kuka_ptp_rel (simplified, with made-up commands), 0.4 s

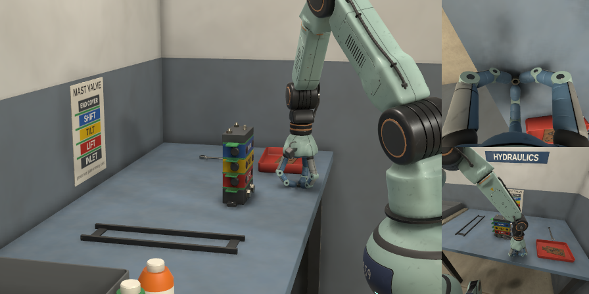R joints 78 34 110 18 34 -28, 64 -463 0, 0 0 -100, 43 -90 0, 17, tips 0 -16 132, 14 8 133, -15 8 133. Torso joints 199. Base. Camera 583 1232 505, -17 -96 -22, -98 17 0

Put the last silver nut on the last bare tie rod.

GRIP(0.0)
SET_thumb({thumb_x 0.0, thumb_y 1.5, thumb_z -2.0})
SET_index({index_x -2.9, index_y -1.4, index_z -2.6})
SET_middle({middle_x 3.1, middle_y -1.2, middle_z -2.7})
